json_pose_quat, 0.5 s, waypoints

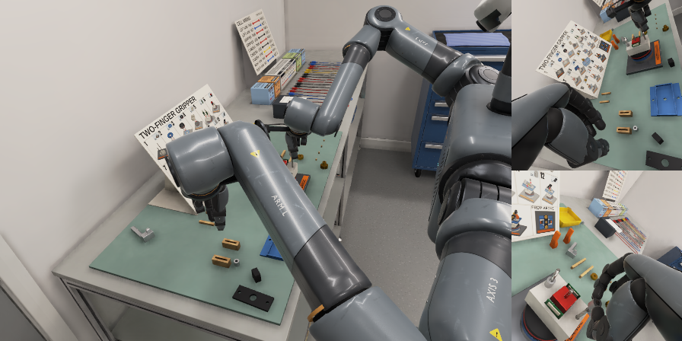R 512 -102 151, 6 -7 -100, 40 -91 9, 2, tips 16 33 107, 25 56 109, 6 45 64, -14 42 57. L 482 318 252, 0 0 -100, -70 71 0, 12, tips 17 -32 123, 25 -62 125, 6 -61 124, -13 -40 66. Base. Camera 166 668 660, 45 -70 -55, -87 -48 -9
{"right": {"position": [0.512, -0.102, 0.151], "rotation": [0.041, 0.978, 0.204, 0.021], "gripper": 0.002, "thumb": [0.016, 0.033, 0.107], "index": [0.025, 0.056, 0.109], "middle": [0.006, 0.045, 0.064], "ring": [-0.014, 0.042, 0.057]}, "left": {"position": [0.482, 0.318, 0.252], "rotation": [0.001, -0.379, 0.925, 0.000], "gripper": 0.012, "thumb": [0.017, -0.032, 0.123], "index": [0.025, -0.062, 0.125], "middle": [0.006, -0.061, 0.124], "ring": [-0.013, -0.040, 0.066]}, "base": [0.000, 0.000, 0.000]}

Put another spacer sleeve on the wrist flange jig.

{"right": {"position": [0.513, -0.102, 0.143], "gripper": 0.000, "thumb": [0.018, 0.038, 0.105], "index": [0.024, 0.051, 0.106], "ring": [-0.013, 0.042, 0.057]}, "left": {"position": [0.482, 0.319, 0.252], "index": [0.025, -0.061, 0.125], "middle": [0.006, -0.060, 0.124]}}
